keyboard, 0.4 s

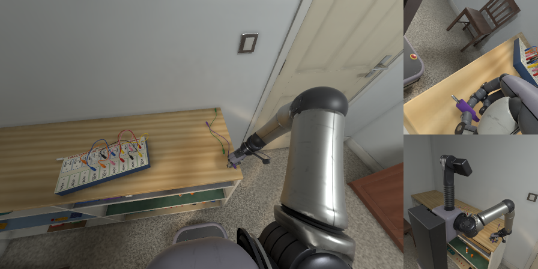R 158 635 292, 1 100 0, -95 1 -30, 0, tips 14 29 90, 16 47 92, 5 36 55, -8 34 49. Base. Head -8 52. Camera 673, 0 79 61, 100 0 0

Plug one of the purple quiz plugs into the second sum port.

> a25 r102 w32 i5 e7 l6 middle 0 1 -2 ring 0 1 -1
